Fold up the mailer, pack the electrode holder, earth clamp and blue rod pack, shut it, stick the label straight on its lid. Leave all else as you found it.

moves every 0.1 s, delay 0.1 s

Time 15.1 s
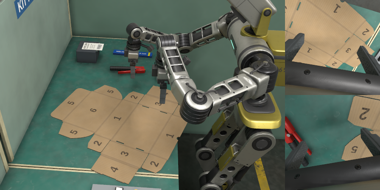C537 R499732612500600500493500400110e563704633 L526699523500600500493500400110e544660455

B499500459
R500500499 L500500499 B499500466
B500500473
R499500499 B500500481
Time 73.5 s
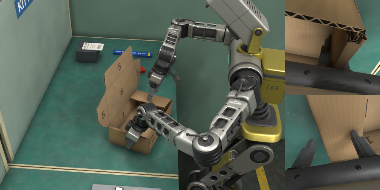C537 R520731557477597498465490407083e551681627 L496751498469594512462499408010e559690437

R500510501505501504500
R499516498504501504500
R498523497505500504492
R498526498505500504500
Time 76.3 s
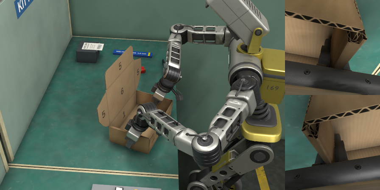C537 R522750561468594513462500407010e551688624 L496751499469594513462500408010e558690437

hold
hold
R499501500500499500497
R499502500500499499500
R499503500
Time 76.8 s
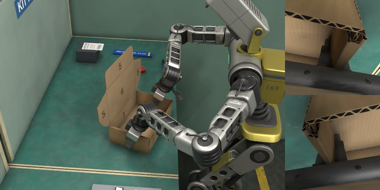C537 R522750561468594514462501407009e551688624 L496751499469594513462500408010e558690437

R499506499
R499510499
R499514500
R499518500
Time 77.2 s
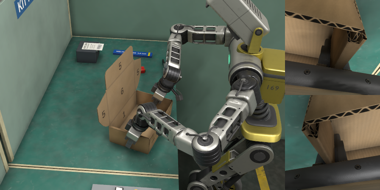C537 R522750561468594514462501407009e551688624 L496751499469594513462500408010e558690437

R499522500499498499503
R499523500
R499522501
R498521501
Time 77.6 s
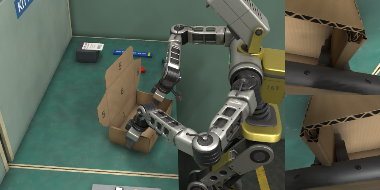C537 R522752561469594511463499407013e551689625 L496751499469594512462500408010e558690437

R498522502
hold
hold
hold
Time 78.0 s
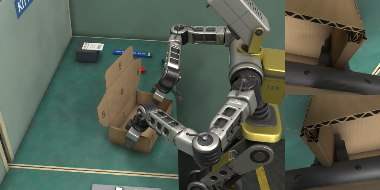C537 R522752561470595511463499407013e551689625 L496751499469594512462500408010e558690437

R497513502
R497504502
R497499502
R496497502502500504497
R497497501
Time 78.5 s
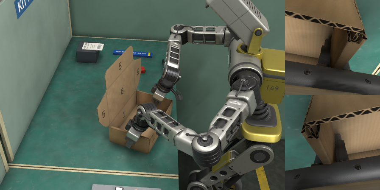C537 R522751561470595512464500407012e551688625 L496751499469594513462500408010e558690437

hold
R499500500500499501497
hold
hold
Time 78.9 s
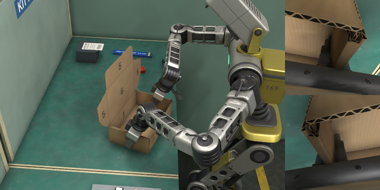C537 R521751561469594513463500407009e551688625 L496751499470594513462500408010e558690437

hold
R500502499
R500505499
R500509499
R500514499
R500518500
R500522500
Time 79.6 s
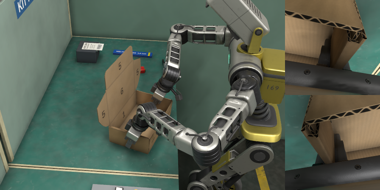C537 R521751561468594513463500407009e551688624 L496751499470594512462500408010e558690437

R500524500
R500525499
hold
R500524500
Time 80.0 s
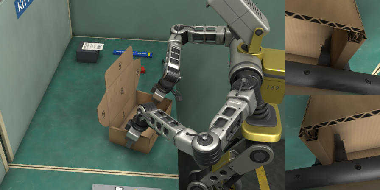C537 R521751561468594513462500407010e551688624 L496751499470594512462500408010e558690437

hold
R500524500
hold
hold
R500511499500498500517 L499501500500500500517
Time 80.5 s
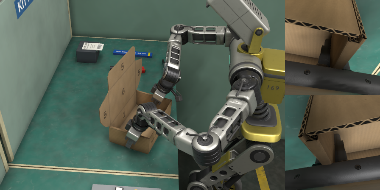C537 R521752561469594513462500407009e551688624 L496751499470594512462500408010e558690437

R500496499 L500497500
R502475499498499497500 L502478499499500496500
R505455498497500493500 L504456498497500492500
R507447498496500490500 L505446498496500490500
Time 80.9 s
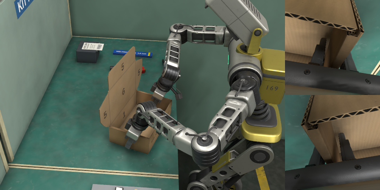C537 R522747561472595512463500407026e551686625 L496748498472595511462500408027e558689437

R506451498496501490500 L505450498496501490500
R503470498498500494500 L503469499498501494500
R501491499 L501490500499500498500
hold
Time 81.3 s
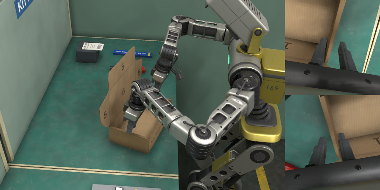C537 R524728560484598506463500407026e551677626 L498728498484598507461500408027e553684440

hold
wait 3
R500501500
hold
R500501500
